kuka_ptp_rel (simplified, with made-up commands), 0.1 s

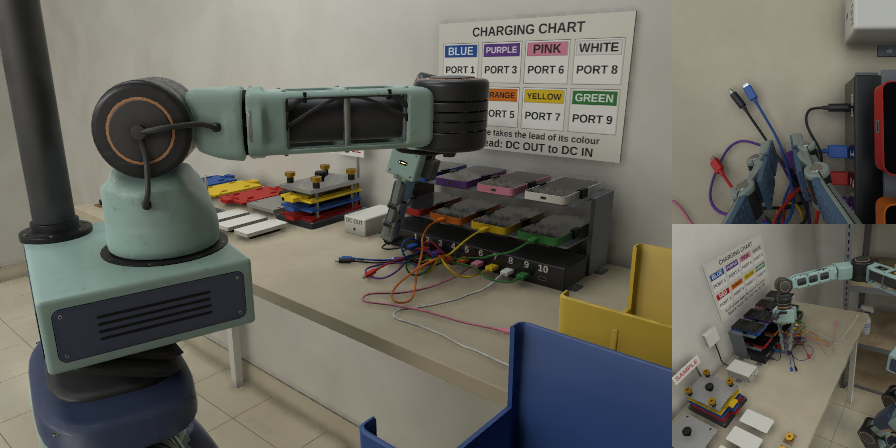R joints 25 91 90 85 -76 82 -62, 532 237 71, -15 25 -96, 86 51 0, 19. Torso joints 388. Base. Camera -117 -689 417, 47 84 -28, 87 -50 -3

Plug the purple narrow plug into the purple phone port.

PTP_REL {A1 -0.17, A2 -0.01, A3 -0.03, A4 -0.27, A5 0.10, A6 0.14, A7 -0.34}
